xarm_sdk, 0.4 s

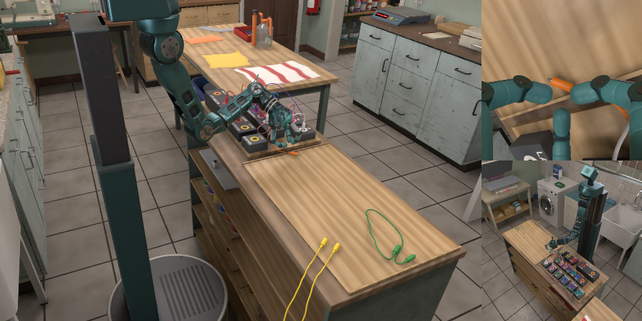R 536 -35 941, 29 -31 -91, -43 81 -41, 21, tips 0 -19 137, 16 9 137, -16 9 136. Base. Camera -169 -1163 1717, 34 77 -54, 92 -40 1
arm.set_servo_cartesian([536.3, -34.7, 940.9, -155.9, 5.8, -149.5])
arm.set_gripper_position(120)
arm.move_thumb(0.0, -19.2, 136.5)
arm.move_index(16.1, 9.3, 136.6)
arm.move_middle(-15.9, 9.2, 136.3)
base.move(0.0, 0.0, 0.0)

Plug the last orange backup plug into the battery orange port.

arm.set_servo_cartesian([544.6, -34.0, 905.6, -155.2, 6.0, -153.2])
arm.set_gripper_position(119)
arm.move_thumb(0.0, -19.1, 135.9)
arm.move_index(16.4, 8.9, 136.9)
arm.move_middle(-16.2, 9.7, 137.0)
